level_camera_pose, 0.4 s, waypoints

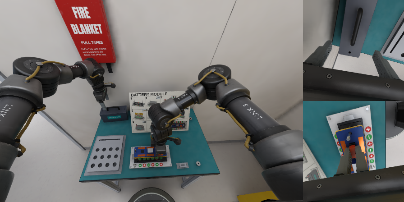R 41 614 235, 0 100 0, 5 0 -100, 11. L -323 545 528, 0 100 1, 12 1 -99, 90. Base. Head -2 45. Camera 708, 0 70 71, 100 0 0
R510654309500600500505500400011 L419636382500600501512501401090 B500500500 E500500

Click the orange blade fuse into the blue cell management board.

R510654309500600500504500400022 L419638382
